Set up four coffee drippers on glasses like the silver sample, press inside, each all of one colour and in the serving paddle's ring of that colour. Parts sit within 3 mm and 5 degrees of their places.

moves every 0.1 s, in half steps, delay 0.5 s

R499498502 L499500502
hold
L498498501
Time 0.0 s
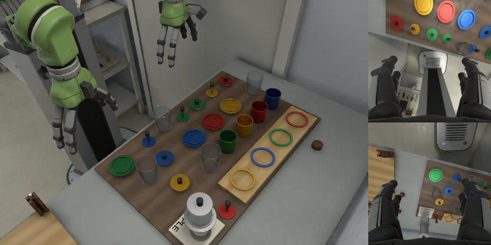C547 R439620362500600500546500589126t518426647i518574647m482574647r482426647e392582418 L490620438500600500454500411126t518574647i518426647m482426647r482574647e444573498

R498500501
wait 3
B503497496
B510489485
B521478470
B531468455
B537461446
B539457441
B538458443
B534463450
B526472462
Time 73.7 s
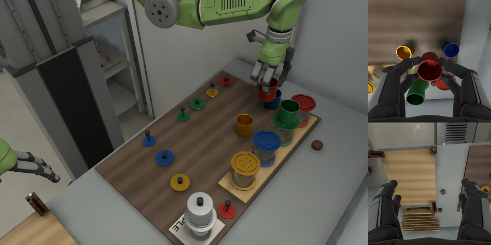C547 R414620316500600500569500572126t518426647i518574647m482574647r482426647e384582383 L557634410500600500574500568032t519525646i518476646m482477646r482524646e485587439

L527506494
L512504499
L502500499
L498500501
hold
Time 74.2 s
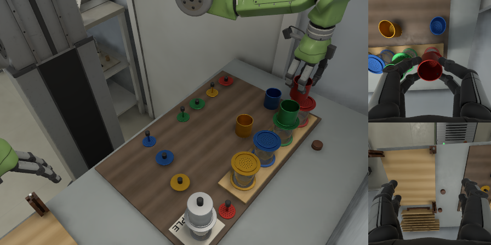C547 R415620316500600500569500572126t518426647i518574647m482574647r482426647e384582383 L576631405499600500574500568032t519525646i518476646m482477646r482524646e505576433

hold
hold
hold
hold
L496496499
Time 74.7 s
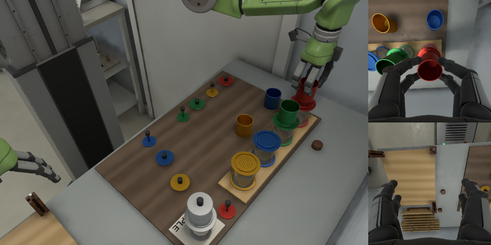C547 R414620316500600500569500572126t518426647i518574647m482574647r482426647e384582383 L580633405500600500574500568032t519525646i518476646m482477646r482524646e508573432

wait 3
L498506499
L497516497
L496518499
L496514501
L497510503
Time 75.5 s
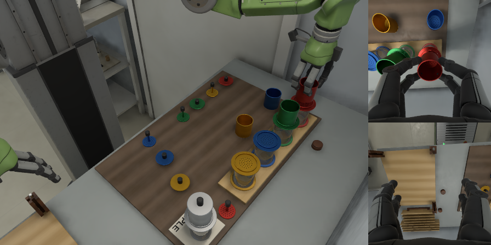C547 R414620316500600500569500572126t518426647i518574647m482574647r482426647e384582383 L580632404500600500574500568032t519525646i518476646m482477646r482524646e508574432

Lt500491497i500513496m500513496r500486495
Lt500497499i500505499m500504499r500495499
L498498501t500501500i500499500m500499500r500501500
Lt500501500i500499500m500499500r500501500
Lt500502500i500498500m500498500r500502500
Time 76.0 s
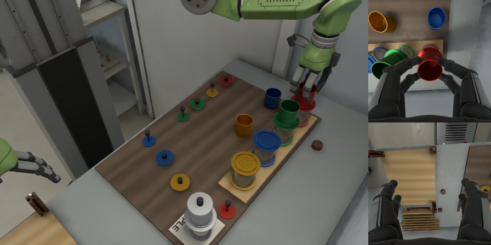C547 R414620316500600500569500572126t518426647i518574647m482574647r482426647e384582383 L580636404500600500574500568032t519525646i518476646m482477646r482524646e508574431

Lt500502500i500498500m500498500r500502500
Lt500506500i500494500m500494500r500506500
Li500494500m500494500r500506500
hold
hold
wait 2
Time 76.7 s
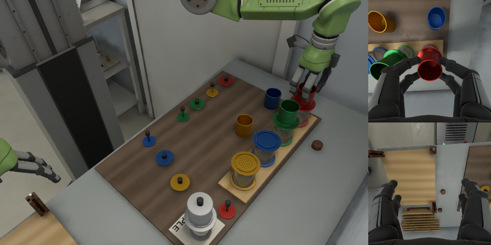C547 R414620316500600500569500572126t518426647i518574647m482574647r482426647e384582383 L580637404500600500574500568038t519527646i518473646m482474646r482527646e508574431

L496482501
L495462506
L483452521500504500500t500497500i500505499m500505500r500494499
L469456542500508500500t500500501i500500501m500500501r500499500
L454488563500514500500t500497500i500505500m500505500r500495500
L447524576500520500500t500501501i500498501m500498501r500502501
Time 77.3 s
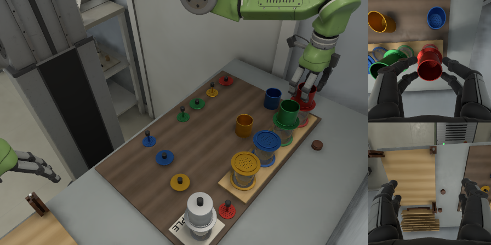C547 R414620316500600500569500572126t518426647i518574647m482574647r482426647e384582383 L580637404500600500574500568049t519532646i518468646m482468646r482532646e508574431

L446556574501520502500m500498500
L454572563501516502500
L469580542
L483580521502504499500
L494562508
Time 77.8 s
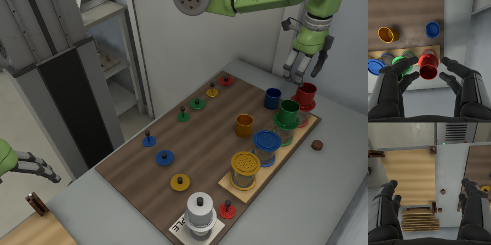C547 R414620316500600500569500572126t518426647i518574647m482574647r482426647e384582383 L575628412501600500577500563046t519531647i518469647m482470646r482530646e502578436

L496540501
L498516501
hold
L498498501
hold
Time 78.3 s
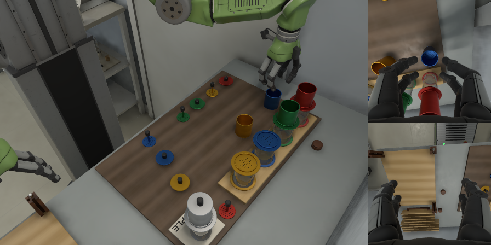C547 R414620316500600500569500572126t518426647i518574647m482574647r482426647e384582383 L565647426500600500584500554048t519532647i518468647m482468647r482531647e490587443

L498502501
L498520501
L498538501t500496500i500503500m500503500r500497500
L498536501t500494500i500505500m500508500r500495500
L500520500t500494500i500505500m500510500r500495500
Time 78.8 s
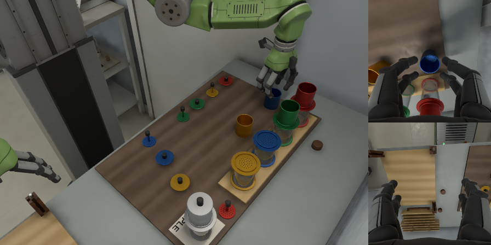C547 R414620316500600500569500572126t518426647i518574647m482574647r482426647e384582383 L565652426500600500584500554048t519532647i518468647m482468647r482531647e490588444

Lt500494500i500505500m500505500r500494500
Lt500495500i500505500m500505500r500494500
Lt500499500i500505500m500499500
L498500501t500494498i500508498m500509498r500493498
Lt500488496i500515495m500517495r500486495
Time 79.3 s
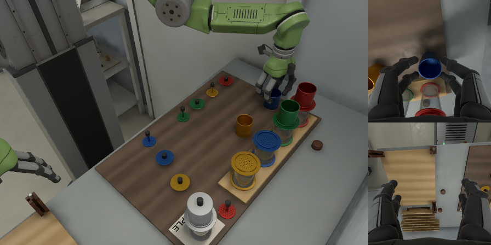C547 R414620316500600500569500572126t518426647i518574647m482574647r482426647e384582383 L565659426500600500584500554043t519529647i518470647m482470647r482529647e490589443

L498496501t499484494i500521492m500523492r500480492
L498480501r500481493
L498458501t499486495
L498428501
L498406501
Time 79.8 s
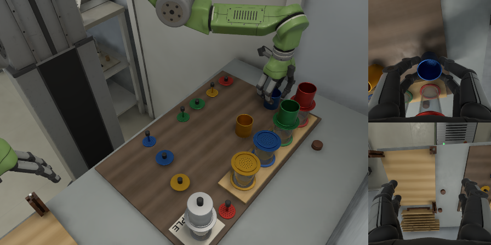C547 R414620316500600500569500572126t518426647i518574647m482574647r482426647e384582383 L565660426500600500584500554034t519525647i518474647m482475647r482524647e490589443

L498390501
L495386497
L491394476501504502500
L484410451501510502500e511458480
L475436422501518502500
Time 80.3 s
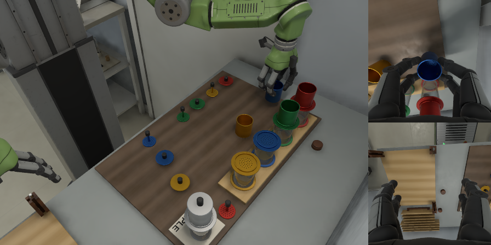C547 R414620316500600500569500572126t518426647i518574647m482574647r482426647e384582383 L565649426501600500584499554032t519523646i518476646m482477646r482523646e490588444

L470462403501524502500
L465482392501530502500
L464490390498534501500
L465494392498536501500
L465494394498534501500
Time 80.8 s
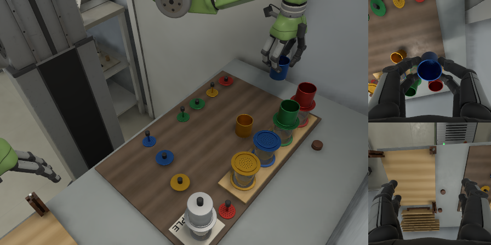C547 R414620316500600500569500572126t518426647i518574647m482574647r482426647e384582383 L563623419501600500587499550032t519523646i518476646m482477646r482523646e491581441

L465502394498530501500
L466514397498526501500
L473540420500520500500
L483558447498512499500
L491554476498504499500
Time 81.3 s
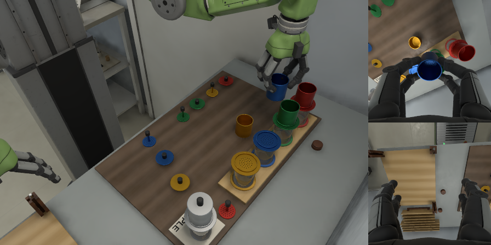C547 R414620316500600500569500572126t518426647i518574647m482574647r482426647e384582383 L554619390500600501597500522032t519523646i518476646m482477646r482523646e491577430

L497538497
L499522504
hold
hold
hold
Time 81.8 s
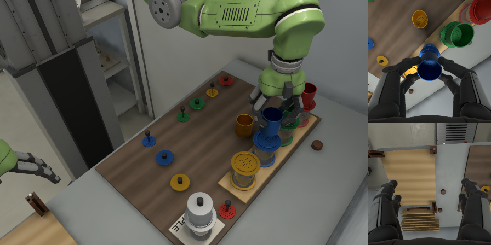C547 R414621316500600500569500572126t518426647i518574647m482574647r482426647e384582383 L547628369500600501600500504032t519523646i518476646m482477646r482523646e491577420

hold
hold
L501498504
hold
hold
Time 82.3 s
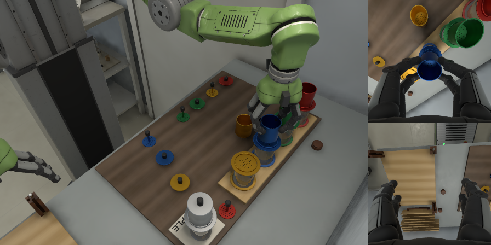C547 R414620316500600500569500572126t518426647i518574647m482574647r482426647e384582383 L547632369500600500600500504032t519523646i518476646m482477646r482523646e490579420

hold
L500508500
L500518500
L498520501
L499514502t500490497i500515496m500516495r500486496
L499510502t500497499i500505499m500505499r500495499
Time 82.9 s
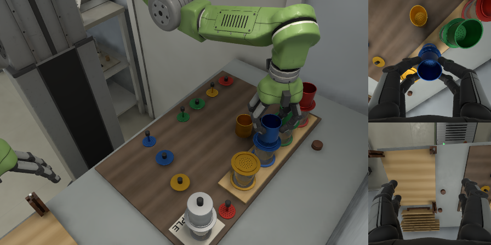C547 R414620316500600500569500572126t518426647i518574647m482574647r482426647e384582383 L548632369500600500600500504032t519523646i518476646m482477646r482523646e490579420

Lt500501500i500499500m500499500r500501500
Lt500501500i500499500r500501500
Lt500502500i500498500m500498500r500501500
Lt500502500i500498500m500498500r500502500
Lt499505500i500495500m500494500r500506500
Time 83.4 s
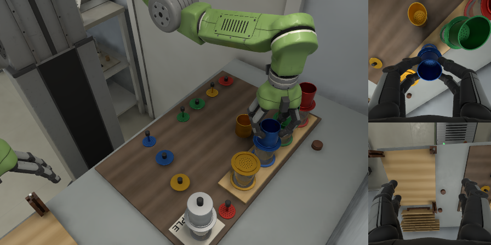C547 R414620316500600500569500572126t518426647i518574647m482574647r482426647e384582383 L548636369500600500600500505032t519524646i518476646m482477646r482523646e490580420

Lt499507500i500493500m500492500r500508500
Lt499505500i500496500m500494500r500506500
Lm500497500r500503500
hold
hold
L498482501
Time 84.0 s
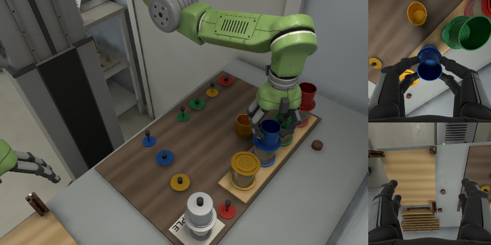C547 R414620316500600500569500572126t518426647i518574647m482574647r482426647e384582383 L548637369500600500600500504040t519528647i518472647m482473647r482527647e490580420

L498462499t500497500i500503500m500503500r500497500
L491440492500502500500t500491500i500509500m500509500r500491500
L482432480500504500500t500488500i500512500m500512500r500488500
L463456457500512500500t500491500i500508500m500509500r500491500
L444494437500520500500t500495498i500507498m500507498r500493498
L437522427500524500500t500498500i500502500m500502500r500498500
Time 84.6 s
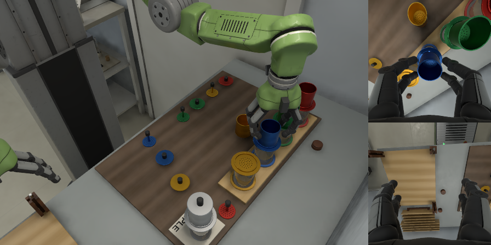C547 R414620316500600500569500572126t518426647i518574647m482574647r482426647e384582383 L548636369500600500600500505049t518533647i518468647m482467647r482533647e490580420

L437534425500526500500t500497499i500504499m500504499r500496499
L440542428500526500500t500493498i500510497m500510497r500490497
L441546432498524501500t500499500i500501500m500501500r500499500
L446554436498520501500t500499500i500503500m500503500r500497500
L453564445498516501500t500495499i500507498m500507498r500493498
